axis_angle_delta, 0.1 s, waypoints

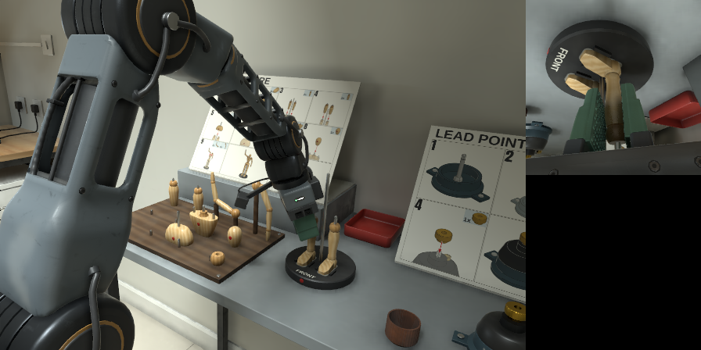R 519 25 72, 26 -22 -94, 65 76 0, 19. Base. Camera -28 -338 387, 72 63 -31, 67 -75 3

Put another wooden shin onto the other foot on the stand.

position: 0.0 0.0 0.0; rotation: -0.61 -0.23 0.76 0.7; gripper: 2.9
base: 0.0 0.0 0.0
